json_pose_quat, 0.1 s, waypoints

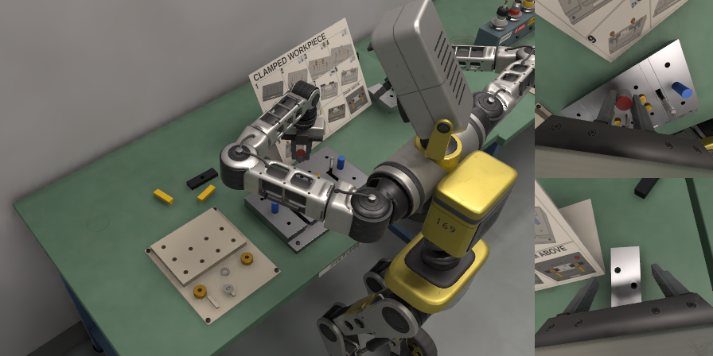R 433 -428 55, 50 -1 -87, -2 -100 0, 93. L 393 37 105, 0 1 -100, -76 -65 0, 27. Base. Camera -303 875 1185, 48 -48 -74, -71 -71 1
{"right": {"position": [0.433, -0.428, 0.055], "rotation": [0.002, 0.966, -0.010, 0.258], "gripper": 0.093}, "left": {"position": [0.393, 0.037, 0.105], "rotation": [0.002, -0.908, 0.419, 0.003], "gripper": 0.027}, "base": [0.000, 0.000, 0.000]}

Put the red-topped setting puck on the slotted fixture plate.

{"right": {"position": [0.433, -0.428, 0.056], "rotation": [0.001, 0.966, -0.010, 0.257]}, "left": {"position": [0.385, -0.015, 0.101], "rotation": [-0.003, -0.908, 0.419, -0.001], "gripper": 0.000}, "base": [0.001, 0.000, 0.000]}
